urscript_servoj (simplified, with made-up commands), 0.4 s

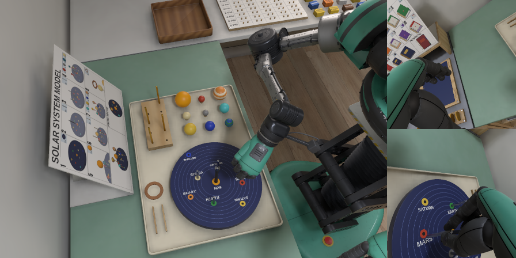R joints 60 39 -62 125 35 -84 30, 466 -50 101, 12 -20 -97, 80 60 -2, 0, tips 15 36 125, 16 52 126, 7 44 70, -10 41 63, -22 39 57. L joints 71 76 -25 136 81 -99 52, 404 252 320, 0 0 -100, -100 -1 0, 96, tips 15 12 123, 21 -106 124, 4 -106 125, -12 -107 122, -28 -104 102. Torso joints 203. Base. Camera 717 257 911, -17 -52 -84, -94 34 -2
right: servoj([1.0541, 0.6833, -1.0811, 2.1799, 0.6054, -1.4615, 0.5243])
right: rq_move(255)
right: set_thumb([0.015, 0.036, 0.125])
right: set_index([0.016, 0.052, 0.126])
right: set_middle([0.007, 0.044, 0.070])
right: set_ring([-0.010, 0.041, 0.063])
right: set_little([-0.022, 0.039, 0.057])
left: servoj([1.2418, 1.3194, -0.4347, 2.3719, 1.4062, -1.7346, 0.9038])
left: rq_move(0)
left: set_thumb([0.015, 0.012, 0.123])
left: set_index([0.021, -0.106, 0.124])
left: set_middle([0.004, -0.106, 0.125])
left: set_ring([-0.012, -0.107, 0.122])
left: set_little([-0.028, -0.104, 0.102])
set_torso([0.203])
set_base([0.000, 0.000, 0.0000])

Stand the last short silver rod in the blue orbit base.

right: servoj([0.9847, 0.7429, -1.0721, 2.2201, 0.5374, -1.3395, 0.5615])
right: set_thumb([0.015, 0.040, 0.123])
right: set_index([0.016, 0.053, 0.125])
right: set_little([-0.021, 0.039, 0.057])
left: servoj([1.2392, 1.3225, -0.4338, 2.3709, 1.4069, -1.7309, 0.9018])
